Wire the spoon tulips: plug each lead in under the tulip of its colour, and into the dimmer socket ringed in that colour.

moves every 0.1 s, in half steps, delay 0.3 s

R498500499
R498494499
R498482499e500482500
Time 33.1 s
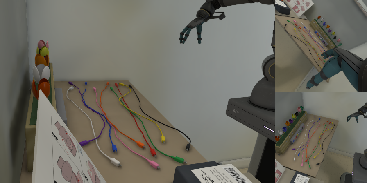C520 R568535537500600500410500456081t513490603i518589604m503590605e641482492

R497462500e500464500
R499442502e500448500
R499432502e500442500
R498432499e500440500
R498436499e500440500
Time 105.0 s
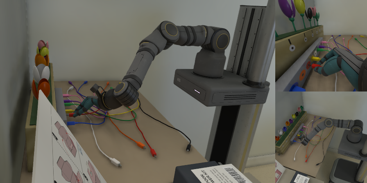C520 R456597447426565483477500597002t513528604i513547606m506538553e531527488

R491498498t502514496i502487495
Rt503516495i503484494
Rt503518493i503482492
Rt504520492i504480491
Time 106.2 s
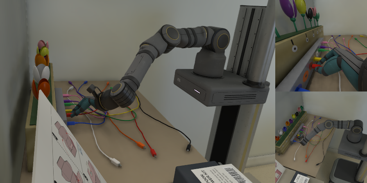C520 R454597447425565484478500598001t512529604i513547606m506538553e532530486

R487500494
R487500494
R488500495
hold
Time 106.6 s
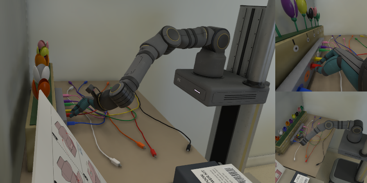C520 R453597446425565484479500598001t513529604i514547606m506538553e532531486

Rt506518493
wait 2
R493500499t504511496i502487495
R497500500t500502499i500498499
R500500500t500499500i500501500
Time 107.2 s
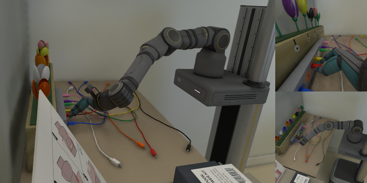C520 R452597446425565484479500598000t511530604i513548606m506538553e533532485

R503498503t500498500i500501500
R509486505t501498500i500501500
R516472506498498499500t501497500i500501499
R537454505498490499500t501494500i500506499m500499502
R561444501498480499500m500499503
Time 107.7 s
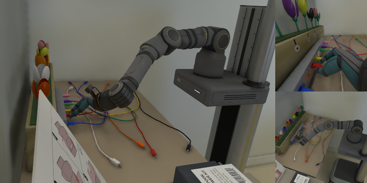C520 R452597445425565484478500598003t511529604i513551606m506538553e532531485

R591452497500470500500t501497501i500504500m500499506
R616466491500464500500m500500503e497406544
R632482487501462498500i500499500e503424534
R640490483501462498500m500500502
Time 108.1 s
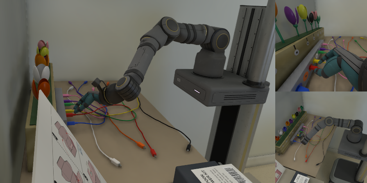C520 R458591445427565479473500596010t512524604i513556605m506537555e530523489

R643494480500462500500m499501503
R643496480500460500500m499500502
R643496480500460500500m500500502
R641496479500460500500
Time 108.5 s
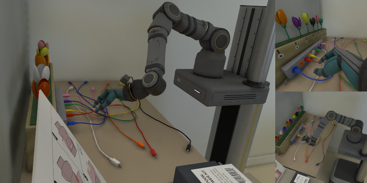C520 R477587443432565466455500589011t512523605i513556606m506537558e531510495

R641496479500460500500
R641500479500462500500m500500501e516486480
R641504479500462500500m500500501
R640510478498460499500
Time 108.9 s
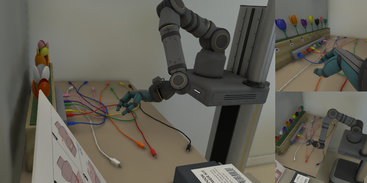C520 R499587439440564452438500578010t512523605i513556605m506537561e533503495

R637520478498460499500m500500501
R637526478498460499500
R636534479500460500500
R633536480500462500500
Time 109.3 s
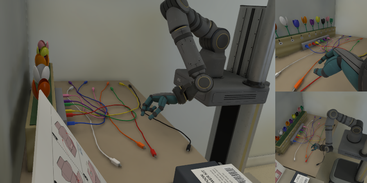C520 R520588435451564441423500564010t512523605i513556605m506537562e536501491

R622536481500464500500
R606532484500468500500e529542446
R583526488501474498500e522536461
R559518491500482500500
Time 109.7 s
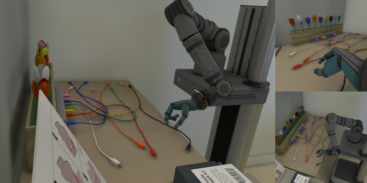C520 R541593431464564432412500547010t512523605i513556605m506537562e540505482

R535510495
R517504498498494499500
hold
hold
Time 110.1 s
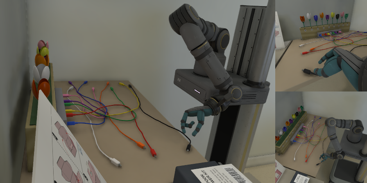C520 R554597429473564428406500535010t512523605i513556605m506537562e544510475

hold
R495502493
R493504484500502500500
R488510467
R484516456502504501500
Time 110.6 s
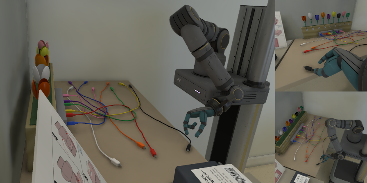C520 R556597429475564428406501533010t512523605i513556605m506537562e544511474

R484526456
R485532465
R489530478
R493522489
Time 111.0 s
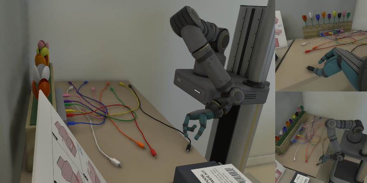C520 R555598425474564428406500534010t512523605i513556605m506537562e545512473

hold
hold
hold
hold
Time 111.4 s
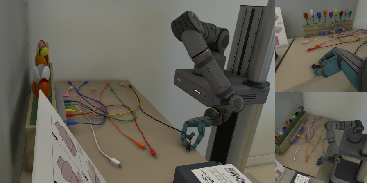C520 R553603420473565429406500535010t512523605i513556605m506537562e546516471

Rt499505500i500495500
hold
R499500502t499506500i500495500
Rt499506500i500494500
Rt499506500i501494500
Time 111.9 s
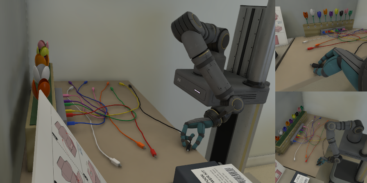C520 R553603420473564428406500535008t513525605i513554606m506537562e546516471

Rt499502499i500497499
Rt500510496i502491496m500500499
Rt501518493i503483493m500500497
Rt501520492i503482492
